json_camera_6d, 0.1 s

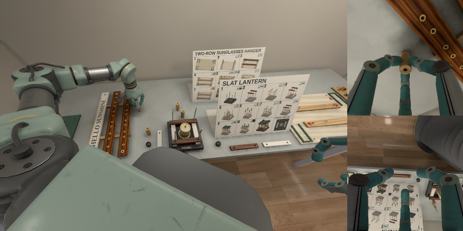R 355 127 286, 0 59 81, -94 -28 21, 48, tips 0 -32 147, 28 16 147, -28 16 147. L -210 -60 750, 0 59 81, -99 -11 8, 16, tips 0 17 146, 14 -7 146, -14 -8 145. Base. Head 24 54. Camera 1424, 0 -59 -81
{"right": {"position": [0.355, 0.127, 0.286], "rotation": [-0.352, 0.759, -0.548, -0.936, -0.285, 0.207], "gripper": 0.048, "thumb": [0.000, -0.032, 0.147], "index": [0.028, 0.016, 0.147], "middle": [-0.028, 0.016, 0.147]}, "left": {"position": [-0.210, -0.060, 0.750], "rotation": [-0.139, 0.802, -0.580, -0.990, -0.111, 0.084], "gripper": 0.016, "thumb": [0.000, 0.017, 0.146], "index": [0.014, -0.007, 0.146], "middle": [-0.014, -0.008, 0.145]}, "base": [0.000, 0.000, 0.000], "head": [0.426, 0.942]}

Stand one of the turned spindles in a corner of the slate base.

{"right": {"position": [0.355, 0.127, 0.286], "rotation": [-0.352, 0.759, -0.548, -0.936, -0.286, 0.205], "gripper": 0.048, "thumb": [0.000, -0.033, 0.147], "index": [0.028, 0.016, 0.147], "middle": [-0.028, 0.016, 0.147]}, "left": {"position": [-0.195, -0.071, 0.727], "rotation": [-0.173, 0.797, -0.578, -0.985, -0.138, 0.105], "gripper": 0.001, "thumb": [0.000, 0.003, 0.139], "index": [-0.003, 0.002, 0.136], "middle": [0.004, 0.002, 0.135]}, "base": [0.000, 0.000, 0.000], "head": [0.426, 0.942]}
